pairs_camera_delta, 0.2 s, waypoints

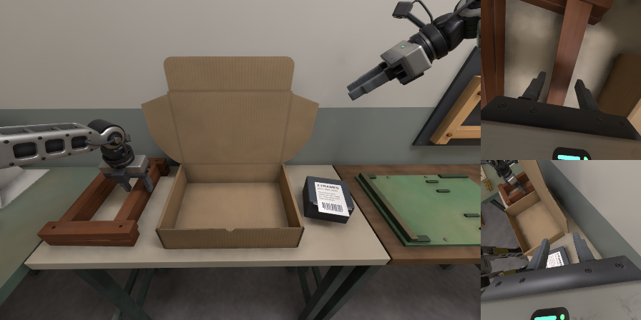R 273 -167 455, -66 41 63, 36 -56 74, 46. L -318 86 598, -1 70 71, 100 -1 2, 58. Base. Head 0 37. Camera 1348, 0 -80 -61

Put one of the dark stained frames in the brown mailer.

R: position x=+0 y=+0 z=+0 rotation rx=+0.1 ry=+0.1 rz=+0.0 | L: position x=+0 y=+2 z=+2 rotation rx=+0.1 ry=+0.0 rz=+0.0 grip=-52 | base forward=+0 left=+0 turn_left=+0.0
